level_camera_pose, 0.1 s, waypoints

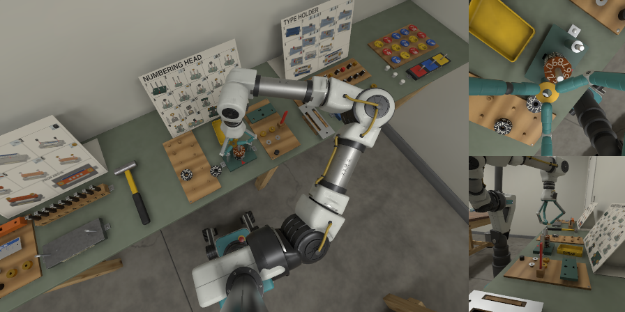R -6 746 330, 0 100 0, 49 0 -87, 24, tips 0 -17 165, 17 10 167, -17 9 167. Camera 868, 0 93 36, 100 0 0
R499686332500600500549500413024t500500500i500500500m500500500

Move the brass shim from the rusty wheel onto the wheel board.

R487686333500600500548500412009t500514492i480489488m519489489
